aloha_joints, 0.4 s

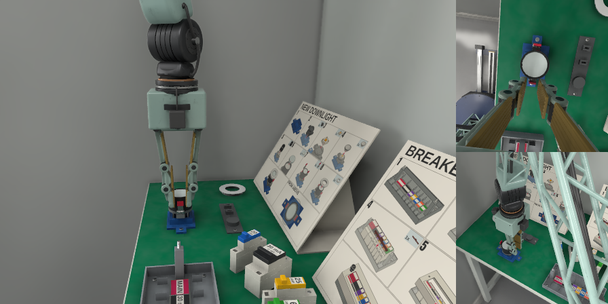R joints 37 41 118 0 21 144, 570 -406 88, 0 0 -100, -1 -100 0, 25. Torso joints 163. Base. Camera -162 -405 399, 95 -14 -27, -15 -99 1
[0.643, 0.723, 2.053, -0.003, 0.363, 2.515, 0.14, 0.163, 0.000, 0.000, 0.000]

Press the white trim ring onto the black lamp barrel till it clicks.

[0.644, 0.697, 1.983, -0.003, 0.460, 2.515, 0.19, 0.164, 0.000, 0.000, 0.000]
